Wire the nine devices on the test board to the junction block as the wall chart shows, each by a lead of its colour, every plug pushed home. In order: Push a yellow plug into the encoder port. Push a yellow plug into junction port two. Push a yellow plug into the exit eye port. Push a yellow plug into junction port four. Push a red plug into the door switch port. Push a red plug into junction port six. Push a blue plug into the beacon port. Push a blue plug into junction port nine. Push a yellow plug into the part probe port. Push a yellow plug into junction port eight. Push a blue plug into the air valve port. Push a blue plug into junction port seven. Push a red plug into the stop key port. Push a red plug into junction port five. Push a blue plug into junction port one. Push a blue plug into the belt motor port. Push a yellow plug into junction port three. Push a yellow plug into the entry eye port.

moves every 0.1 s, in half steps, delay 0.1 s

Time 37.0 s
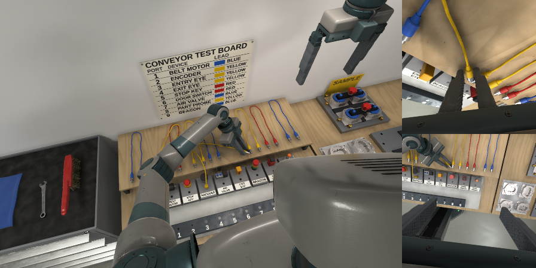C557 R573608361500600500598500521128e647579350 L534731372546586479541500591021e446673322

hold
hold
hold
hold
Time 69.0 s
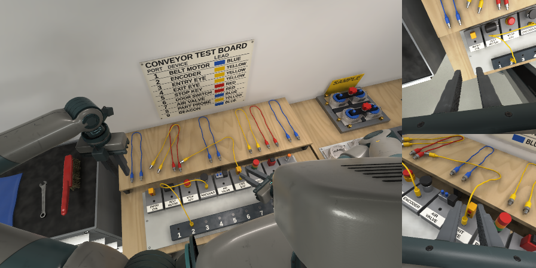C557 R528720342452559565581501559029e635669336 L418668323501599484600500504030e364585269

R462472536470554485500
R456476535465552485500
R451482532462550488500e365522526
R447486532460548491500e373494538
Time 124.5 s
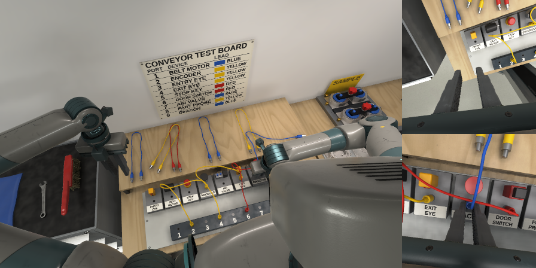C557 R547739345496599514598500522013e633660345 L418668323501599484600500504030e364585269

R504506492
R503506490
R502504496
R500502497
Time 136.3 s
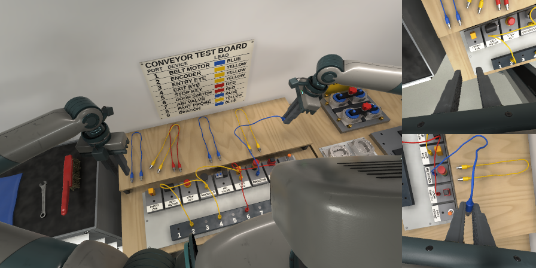C557 R570684379473596503511500599013e663615339 L418668323501599484600500504030e364585269

R424518433508520558500
R430532432510522556500
R439542430512524552500
R453544436513524547500
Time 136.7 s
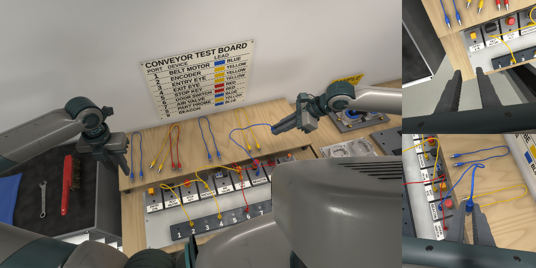C557 R557687368445582514524499597013e671620327 L418668323501599484600500504030e364585269

R464542442511522541500
R474540450510520535500
R484540453511520529500
R493538456510518525500e511544453
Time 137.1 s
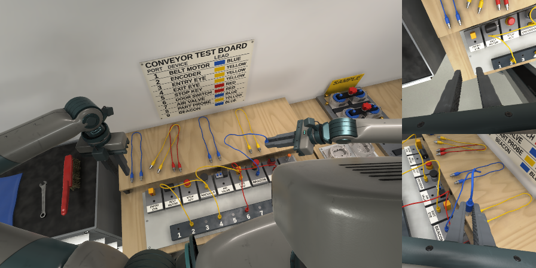C557 R551695359430566528537500593013e676627317 L418668323501599484600500504030e364585269

R497534458510518522500e510542454
R501532460509518520500e507544454
R506532457510520518500e507548447
R513532456509522516500e506548442
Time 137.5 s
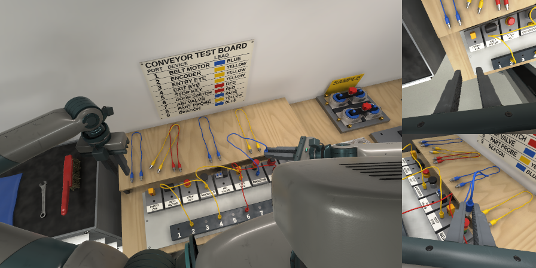C557 R551702351426553541549500587013e678637306 L418668323501599484600500504030e364585269

R517530454510524515500e505544445
R522530451510526515500e504546439
R529532443511530512500e501550431
R536536436510534510500e498554421
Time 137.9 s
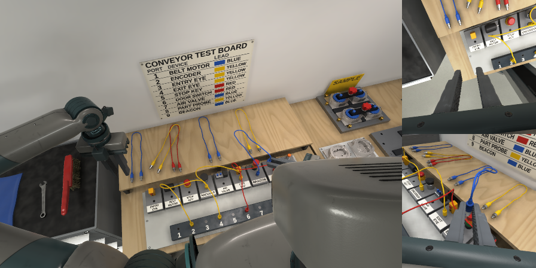C557 R554708343429545555562500579013e679644295 L418668323501599484600500504030e364585269

R544542427507540507500e494558414
R553548419505546504500e487562409
R556558417500548500500
R558566418495548496500
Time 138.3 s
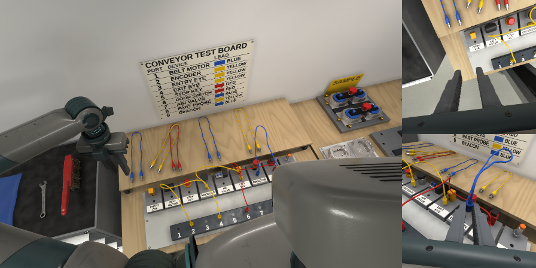C557 R563716330445541573580501561013e678654280 L418668323501599484600500504030e364585269

R553574426491546494500
R547576438488542494500
R538572449487536492500
R530564462488530494500
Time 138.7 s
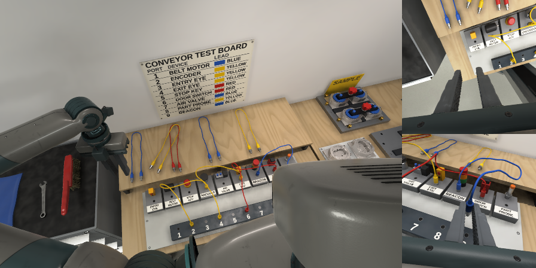C557 R570728319464546581591501541013e674662268 L418668323501599484600500504030e364585270

R519544475491520494500
hold
hold
R500500497498500501500
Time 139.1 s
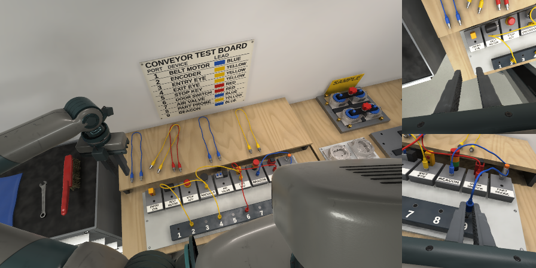C557 R573735315474551582595500530013e669669261 L418668323501599484600500504030e364585270

hold
hold
hold
R500502500
R498508501502500499500
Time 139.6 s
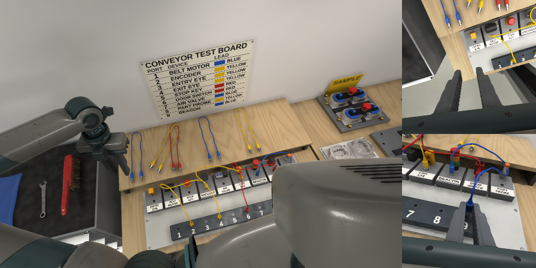C557 R573735315474551582595501530013e669668261 L418668323501599484600500504030e364585270

R498512501
R499514498
R500512497
R500512497
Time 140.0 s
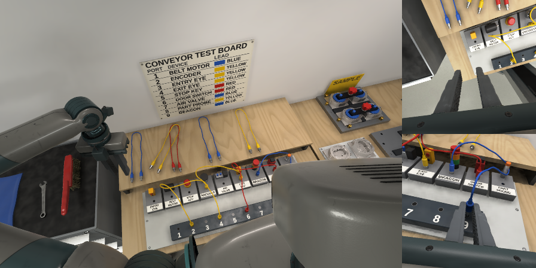C557 R573737316474551582595500530013e668670261 L418668323501599484600500504030e364585270

R502514499
R502516499
R502516499
R502518499
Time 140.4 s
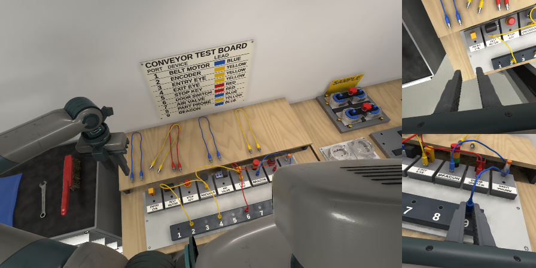C557 R573739315474550583595500530013e668670260 L418668323501599484600500504030e364585270

R502520499e497508510
R500516500
hold
R500510500
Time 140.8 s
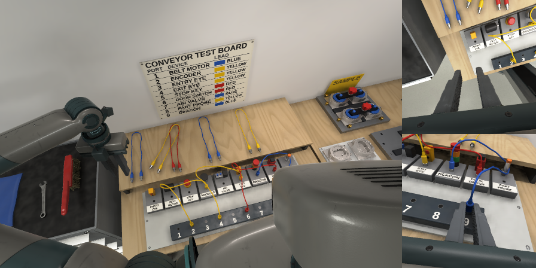C557 R573740315474549583596500530013e668671261 L418668323501599484600500504030e365585270

R500506500
R500502500
R500496500
hold
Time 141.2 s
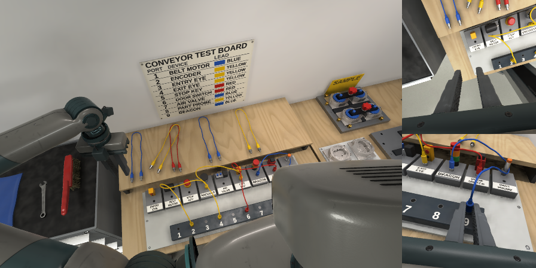C557 R573740316474550583595500530013e668671261 L418668323501599484600500504030e365585270

hold
hold
R502496499500500500515
R502496499500500500510
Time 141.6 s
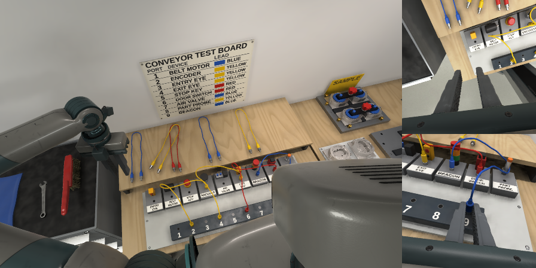C557 R573739316474551582595500530029e668671261 L418668323501599484600500504030e364585270

hold
hold
R501486494503498500500
R504460485507492503500
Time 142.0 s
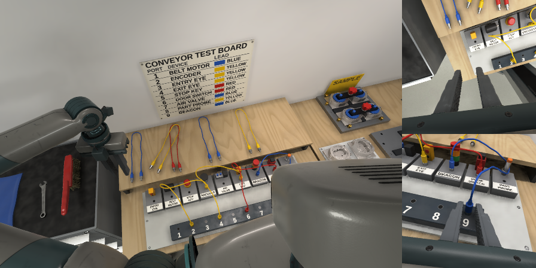C557 R573739316474551582595500530023e668670261 L418668323501599484600500504030e364585270

R506438481508486504500
R507432485508480504500
R502434503508476504506
R497436527508472504500
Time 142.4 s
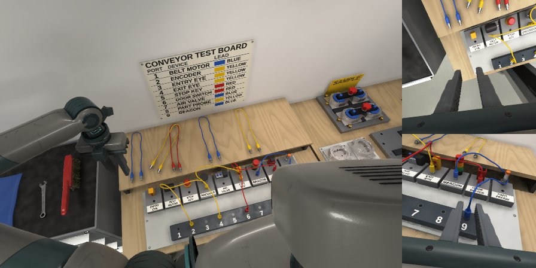C557 R574729313466548581592500538023e673664263 L418668323501599484600500504030e364585270

R492438552508472504500
R488442574507474503500
R484450589503474500500
R482460603496476498500
